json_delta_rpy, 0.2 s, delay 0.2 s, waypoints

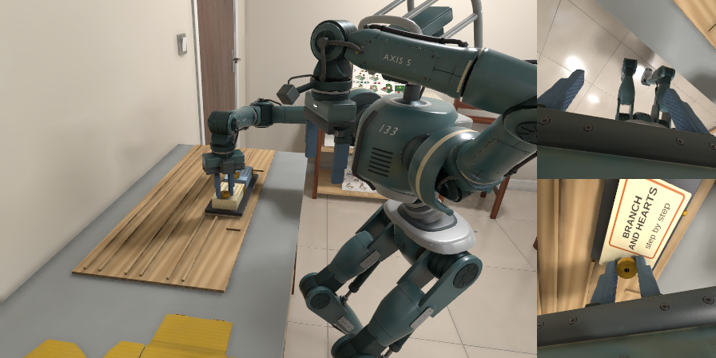R 487 -150 77, 0 0 -100, -99 -13 0, 27. L 357 214 309, 0 0 -100, 0 -100 0, 110. Base. Camera 618 759 560, -25 -87 -43, -96 27 2

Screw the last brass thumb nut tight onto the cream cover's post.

{"right": {"position": {"x": 0.9, "y": 2.3, "z": -0.1}, "rotation": {"roll": 0.4, "pitch": -0.2, "yaw": -27.5}, "grip": 0.00}, "left": {"position": {"x": 0.4, "y": 0.5, "z": -0.2}}, "base": {"forward": -0.1, "left": -0.2, "turn_left": 0.0}}
